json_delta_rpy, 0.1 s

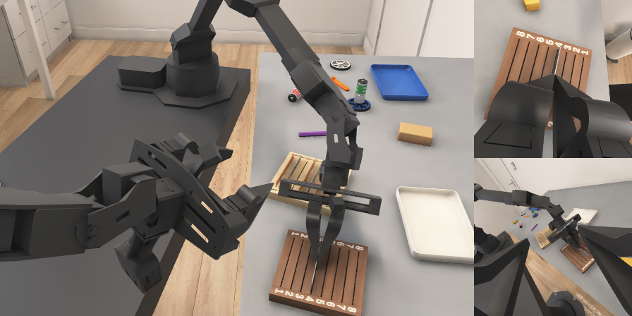R 311 -95 250, 50 81 -31, 82 -56 -13, 66. L 410 -10 43, -4 -57 -82, -100 7 0, 0. Camera 394 -475 568, -18 78 -60, 97 23 0

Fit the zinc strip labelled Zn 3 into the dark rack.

{"left": {"position": {"x": 0.6, "y": 0.1, "z": -1.4}, "rotation": {"roll": 0.1, "pitch": 0.2, "yaw": 0.0}}}
